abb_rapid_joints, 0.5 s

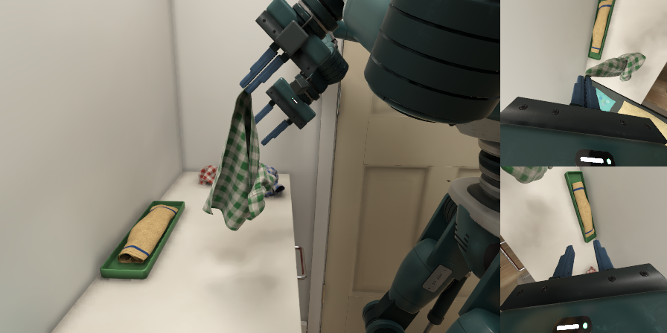R joints 106 32 -115 129 42 -74 19, 464 -80 1036, 71 8 -70, 70 -1 72, 36. L joints 86 41 -66 130 56 -98 -13, 461 116 1162, 70 -8 -71, -71 1 -70, 2. Torso joints 448. Base. Camera 397 663 1208, 11 -94 -32, -99 -12 0
T_ROB_R: MoveAbsJ [105.7,31.7,-114.9,128.7,42.0,-74.1,19.1], vmax, fine, tool0;
T_ROB_R: g_MoveTo 36.3;
T_ROB_L: MoveAbsJ [85.6,40.6,-66.3,129.8,55.9,-98.4,-12.9], vmax, fine, tool0;
T_ROB_L: g_MoveTo 1.8;
Set_torso [448.1];
Set_base [0.0,0.0,0.0];

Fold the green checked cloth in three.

T_ROB_L: MoveAbsJ [85.6,40.6,-66.3,129.9,55.8,-98.4,-12.9], vmax, fine, tool0;
T_ROB_L: g_MoveTo 0.0;
